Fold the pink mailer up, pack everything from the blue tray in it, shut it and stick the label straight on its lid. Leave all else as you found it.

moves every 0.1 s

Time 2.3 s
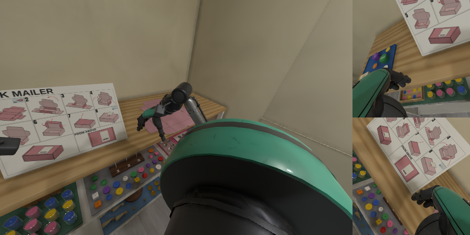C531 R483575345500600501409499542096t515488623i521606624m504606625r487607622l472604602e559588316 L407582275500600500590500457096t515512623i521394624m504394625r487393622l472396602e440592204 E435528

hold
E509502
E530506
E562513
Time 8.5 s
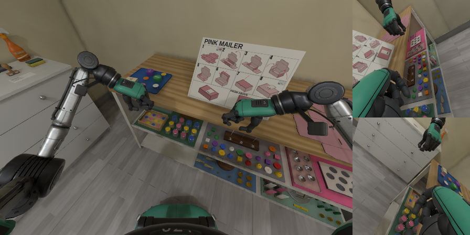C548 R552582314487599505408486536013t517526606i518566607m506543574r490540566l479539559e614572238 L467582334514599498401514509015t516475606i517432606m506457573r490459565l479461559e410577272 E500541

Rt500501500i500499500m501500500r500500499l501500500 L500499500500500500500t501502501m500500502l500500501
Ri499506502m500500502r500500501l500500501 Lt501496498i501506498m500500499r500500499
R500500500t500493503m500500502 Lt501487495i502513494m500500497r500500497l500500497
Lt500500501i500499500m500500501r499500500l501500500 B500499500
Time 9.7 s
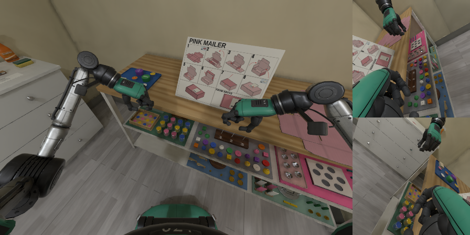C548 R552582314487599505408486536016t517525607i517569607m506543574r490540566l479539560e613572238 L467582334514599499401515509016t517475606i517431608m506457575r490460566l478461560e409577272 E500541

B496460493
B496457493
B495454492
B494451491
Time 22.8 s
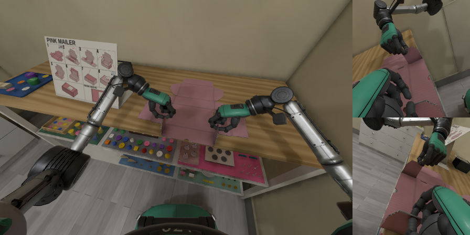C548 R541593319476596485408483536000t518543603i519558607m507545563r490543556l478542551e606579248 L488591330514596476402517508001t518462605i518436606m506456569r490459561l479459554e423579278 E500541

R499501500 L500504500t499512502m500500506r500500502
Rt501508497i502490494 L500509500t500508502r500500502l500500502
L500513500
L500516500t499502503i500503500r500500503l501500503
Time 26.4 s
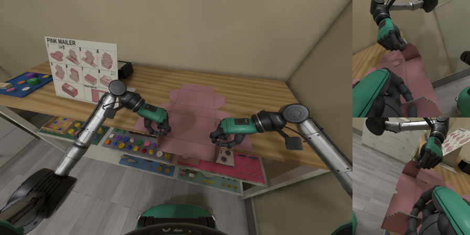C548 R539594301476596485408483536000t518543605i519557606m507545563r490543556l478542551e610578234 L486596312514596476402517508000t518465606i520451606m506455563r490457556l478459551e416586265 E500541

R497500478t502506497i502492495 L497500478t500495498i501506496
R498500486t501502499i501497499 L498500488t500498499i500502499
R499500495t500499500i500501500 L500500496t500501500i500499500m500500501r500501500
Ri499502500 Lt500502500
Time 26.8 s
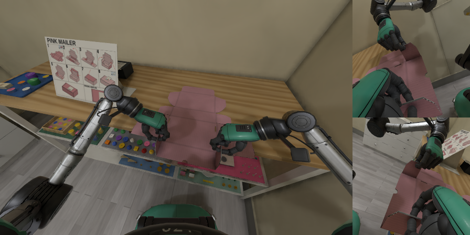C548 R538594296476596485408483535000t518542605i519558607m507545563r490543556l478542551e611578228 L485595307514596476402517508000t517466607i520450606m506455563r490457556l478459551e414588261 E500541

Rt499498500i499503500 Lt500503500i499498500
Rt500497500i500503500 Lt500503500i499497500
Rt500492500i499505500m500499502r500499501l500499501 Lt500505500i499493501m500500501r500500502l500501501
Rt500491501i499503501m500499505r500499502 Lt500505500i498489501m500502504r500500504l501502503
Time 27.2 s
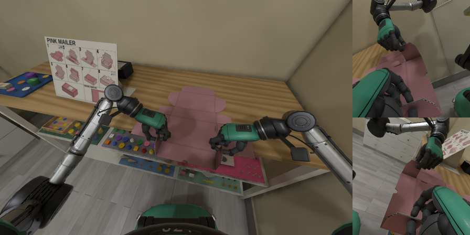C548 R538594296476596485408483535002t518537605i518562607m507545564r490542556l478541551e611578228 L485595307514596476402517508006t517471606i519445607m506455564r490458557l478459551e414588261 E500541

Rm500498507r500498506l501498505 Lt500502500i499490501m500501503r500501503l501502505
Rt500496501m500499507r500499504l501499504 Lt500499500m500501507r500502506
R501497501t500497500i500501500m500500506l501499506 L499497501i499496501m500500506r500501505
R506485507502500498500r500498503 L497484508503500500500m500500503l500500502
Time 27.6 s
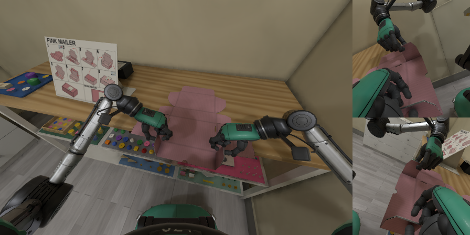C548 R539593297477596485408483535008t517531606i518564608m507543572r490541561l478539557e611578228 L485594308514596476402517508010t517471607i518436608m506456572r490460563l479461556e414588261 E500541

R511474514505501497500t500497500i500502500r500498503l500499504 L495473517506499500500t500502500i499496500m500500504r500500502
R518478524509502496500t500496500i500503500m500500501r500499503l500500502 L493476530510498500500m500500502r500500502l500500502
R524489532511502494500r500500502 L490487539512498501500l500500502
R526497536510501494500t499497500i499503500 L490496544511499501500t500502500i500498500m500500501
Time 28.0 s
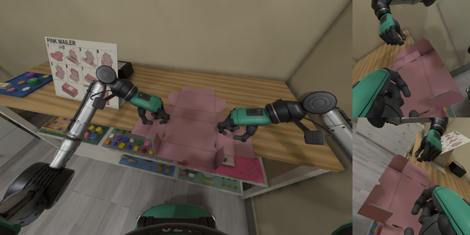C548 R548585309484599499408485535013t517527606i518567608m507543574r490539565l478539559e613574235 L481586323514599491401515508014t517473607i517433608m506456574r490460565l479461558e414583269 E500541

R526502538508501496500r500501501 L492501546509499500500l500500501
R524507540505501497500r500501501 L495505546506499500500
R522510540 L497509546
R521512540r500500501 L498512546502500500500
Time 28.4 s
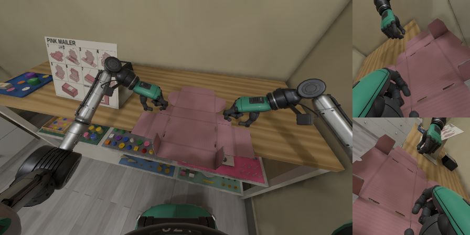C548 R558588326487599504407486535015t517526606i517568608m507543574r490540566l478539560e613573243 L479589343514599498401514509016t517475607i517431608m506456574r490460566l478461559e419577278 E500541

R520515539501500500500 L499515545
R516522536 L501522540
R511527530 L503527533
R505519517 L503519519
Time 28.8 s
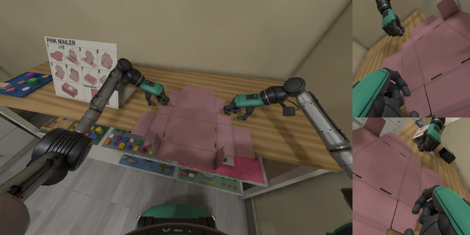C548 R565598341487599504408486535015t517526606i517568608m507543574r490540566l478539560e608574253 L479599359514599498401514509016t517475607i517431608m506456574r490460566l478461559e427570287 E500541

R501506505
hold
hold
hold
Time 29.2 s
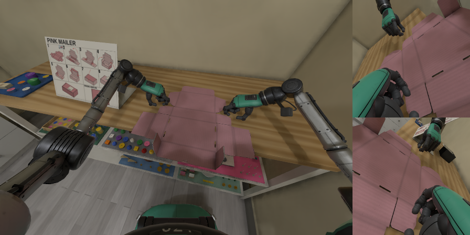C548 R565598341487599505408486535015t517526606i517568608m507543574r490540566l478539560e607574254 L480599360514599499401514509016t517475607i517431608m506456574r490460566l478461559e428569288 E500541

hold
R502511502 L499511504
R504520503 L498520507
R502520502 L499519505
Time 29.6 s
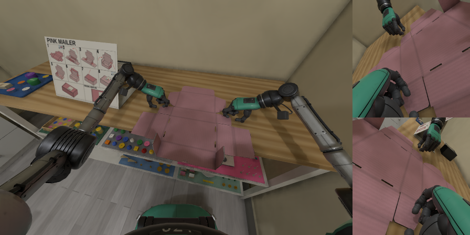C548 R566604342487599505408486536015t517526606i517568608m507543574r490540566l478539560e606575254 L479605361514599499401514509016t517475607i517431608m506456574r490460566l478461559e429569288 E500541

R501514500 L500514502
R499509499 L501509500
R498505500 L502505499
R495503501t501500501 L505502498
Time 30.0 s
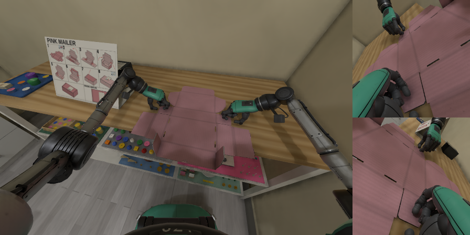C548 R566607342487599505408486536015t516526605i517568608m507543574r490540566l478539560e606577254 L480608362514599499401514509016t517474606i517431608m506456574r490460566l478461559e430570288 E500541

R491503502t501499501 L508501498
R490502502 L509501498
R491502502 L507501498
R494500501t501499502 L505499499
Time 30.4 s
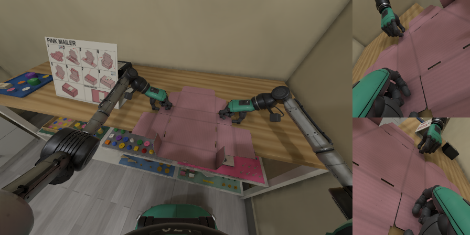C548 R563606343488599505408487536017t517523607i517568608m507543574r490540566l478539560e605577255 L482608361514599499401514509017t517476607i517431608m506456574r490460566l478461559e431571288 E500541

R495499500t501501501 L504497499
R495496500 L504494500t500499499
R495492500t501503499 L504491499t500498498
R494487501t501504498 L506486498t500497497
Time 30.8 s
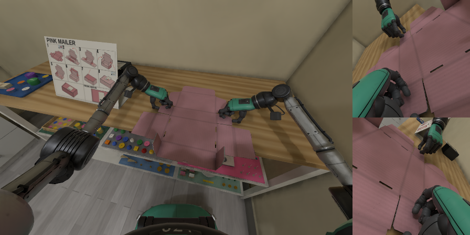C548 R562604343488599505407487536020t517521609i517568608m507543574r490540566l478539560e605577255 L483605360514599499401514509019t516478608i517431608m506456574r490460566l478461559e431570288 E500541

R492483501t501505497 L508483498
R488481502t501507497 L511482497t501495497
R485482503t501508496 L515482496
R479483504t501509496 L520484495t501494498
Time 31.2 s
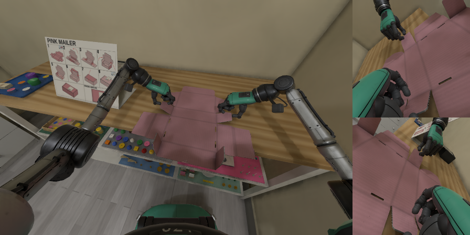C548 R559596344488599505408487536020t517521607i517568608m507543574r490540566l478539560e604575258 L487597360514599500401514509018t516477605i517431608m506456574r490460566l478461559e431569289 E500541

R474487505t501510496 L524487495t501494498e506497504
R471493506t501509497 L527493494e504496504
R471498507t501503502i500499500 L527498495t502498502i500501500e506498503
R473504507t500496504i500498499 L525503495t501502503i500502499
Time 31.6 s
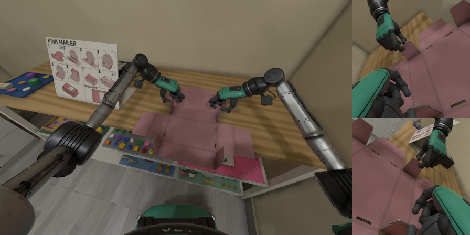C548 R547591347487599505408486536009t517531601i517568608m507543574r490540566l478539560e601575264 L498592357514599499401514509011t517470602i517432608m506456574r490460566l478461559e434567291 E500541

R477507506t500497504i501495498m500500499r500501498l501500498 L522506495t501501503i501505498m500500498r500500498l501500499
R482510504500501501500t501500503i502492497m500500497r500500497l501500497 L519510496499500499500t501498502i502508497m500500497r500500497l501500497
R485507504501501502500t501505499i501493497r500500497 L515511497499500497500t501496501i501508498m500500497
R487509502502500504500i501496499m500500497r500500497l501500497 L511509497500500495500t500495499m500500497r500500497l501500497
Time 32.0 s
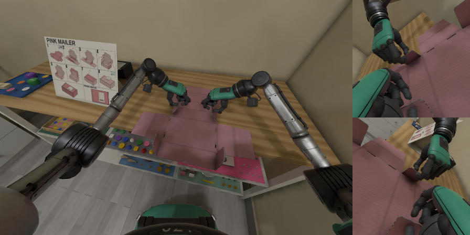C548 R540595348485599506408484536007t517530605i519560605m507543571r490540563l479539557e597577265 L505596355516599498402516509005t518469604i519440605m506456571r490460563l479461556e437569289 E500541

R490511501503500506500t500499500i499501501m500500497r500500497 L509510497500500493500t500500501i500499501m500500497r500500497l500500498
R493513500503500508500t500501501i500500502m500500497l500500498 L507513497499500492500t500499501i500500502m500500497l500499498
R495514500503500508500i500499501r500501499l500501499 L505514498499500492500i500501501r499499498
R497514500503500507500 L503514499499500493500t500498500r499499500l500499500
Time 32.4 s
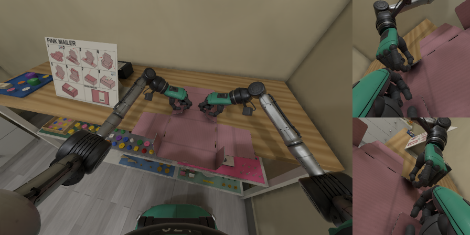C548 R536601349474596510410473535005t517532605i519560606m507543568r490540561l479540555e595581262 L509601354527596497404527509003t518467605i518440607m507456568r490459560l479460554e438573287 E500541

R499512500502500505500t500503500i500497500 L501512500500500495500t500501501i499498501m500500506r500500506l500501505
R501510500i501495499m500501499r500501498l500500499 L499511501500500497500t499502502
R502509500i501495498m500501498 L498509501t500504503
R502507501500500500500l500501498 Lt500505504i500501500
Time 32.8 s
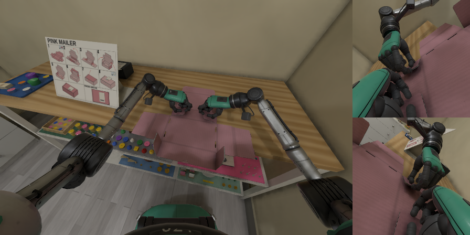C548 R536604349471595511411469535003t517536603i518563609m507544566r490541559l479540554e594583260 L509605354531595497405531509003t517464603i517436609m507457574r490460566l479461559e439575286 E500541

R501503501t500498502i500495497 L499502501500500501500i500502499
R499492501499500498500t500497503l501500500 L501492501500500502500t500507505
R498481502499500496500i500496498m500500501r499500501 L502481501500500504500t500511505i500500497
R501470501498500494500t501497502i501499499m500499503r500500502l501499502 L500470501501500506500t500510503i500498498
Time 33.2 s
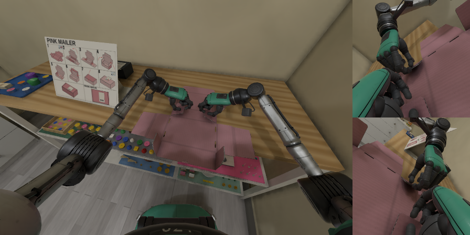C548 R536599349475596510410473535003t517533605i518559607m507544566r490541559l479541553e594582262 L509599354527596497404527509011t517472608i518437607m507456574r490460566l479461559e439573287 E500541

R503464498497500493500i500503500m500499505l500499504 L494465499501498507500i500498500
R504469490497498492500t500492501i499510500m499499507r500497504l500499503 L480471493501490503500t500503499i500496501e472502495
R503475481497495492500t500498500i499504500r500498504 L467481485501482499500t499500498i499496501e455518477
R502478477497494492500t499494500i499507500l500500502 L461486479501478496500t499501498i499495500
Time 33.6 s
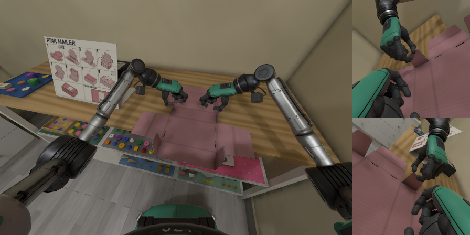C548 R538586343487599505406486532011t517528606i518566607m506543573r490539564l479539557e597576266 L499588350523597504403524491017t517476607i517432608m507456574r490459566l479461559e428574284 E500541

R502478477498494492500t499498500i499503500r500500502l500500502 L461485479501477495500t499500499
R502479477497493492500t499492500i499508500 L462486480501477495500t500504499i500495499
R503480480497494492500t498490501i499509500r500501501l500500502 L462487480501477495500t500502500i500497500
R501488488498496495500i499508500r500501501 L461488478500478496500t499505500i499494500
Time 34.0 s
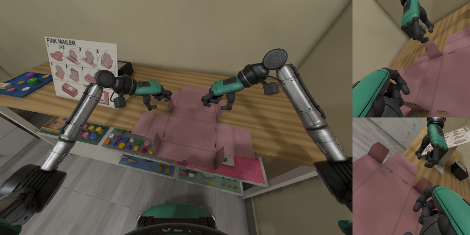C548 R539578334498600501403498524025t516519607i516575608m506543574r490540565l479539559e600571269 L482582342527595515414531459022t517479606i517427607m507456574r490459566l479461559e410582267 E500541

R500496495t500495501 L461491476500481497500t499502500i499497500
L462496473500486497500t499504500i499496500
Rt501500500 L464502469500491498500
L466507466t500502500
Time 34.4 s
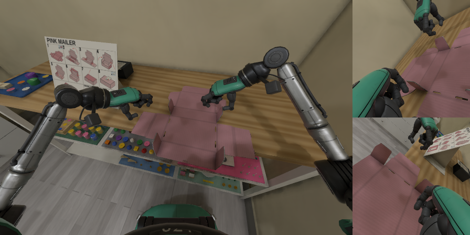C548 R539577334499600500403498523030t516516607i516578608m506543574r490540566l479539560e600570269 L466581329528594521425535444028t516483607i516423608m507456574r490459566l479461559e397583247 E500541

L469510467e485497453
L481507480
hold
hold
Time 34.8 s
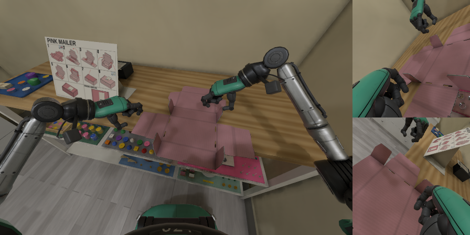C548 R539577334499600500403498523029t516516607i516578608m506543574r490540566l479539560e600570269 L460583323528594521425535444029t516483607i516423608m507456574r490459566l479461559e393582234 E500541

L500501501
hold
Rt500498504i500503506m500500505
Rt501491512i501512514m499505523
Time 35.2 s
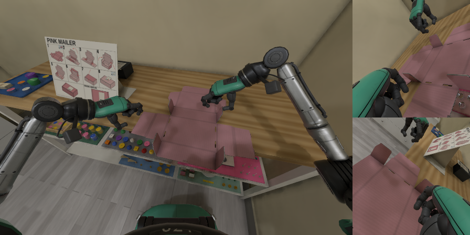C548 R539577334499600500403499523031t516515609i516580611m506543577r490540566l479539560e600570269 L460583322528594520425534444029t516483607i516423608m507456574r490459566l479461559e393582234 E500541

Rt501482516i504521516m499528544
Rt497476511i505522510m501552544
Rt499482505i505511504m501552527
Rt499489500i504505500m501535508
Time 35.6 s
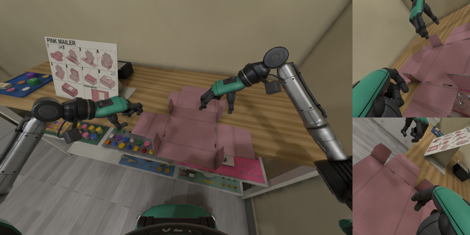C548 R539578334499600500403499523094t515490624i521604625m506594626r490540566l479539560e600570269 L460583322528594520425534444029t516483607i516423608m507456574r490459566l479461559e393582234 E500541

Rt500496499m501518500
Ri502502499
R499501500t499503501i501497501m500497500 L500502500
R495511500t500508501i501494501m500495500 L500515499
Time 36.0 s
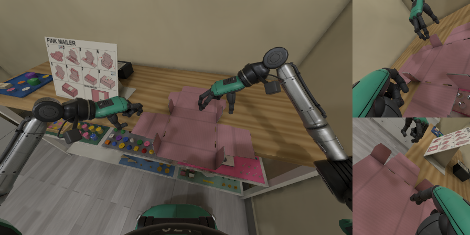C548 R539578334499600500403498523096t515489623i524601626m507602625r490540566l479539560e600570269 L460584323528594520425534444029t516483607i516423608m507456574r490459566l479461559e393582234 E500541

R489521499t500511501i500494500m500493500 L500529499
R486526498t500514500i500492499m500491500 L500535499
R486526498t500512500m500488500 L501536498
R487526498t500512500i500492499m500488500 L500536499
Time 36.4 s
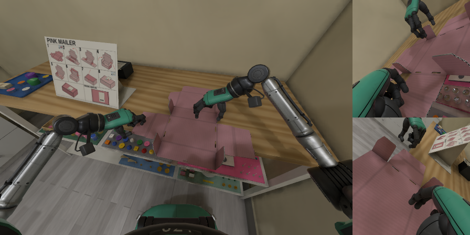C548 R533589333499600500403499523071t515505624i524592625m506590625r490540566l479539560e598574267 L460600322528594520425534444029t516483607i516423608m507456574r490459566l479461559e396585227 E500541

R488526499i500489500m500488500 L501535502
R492524499t500507500i500488500m500489500 L503528510
R497522499i500495500m500495500 L504520517
R500518500t500504500i500495500m500496500 L504510518
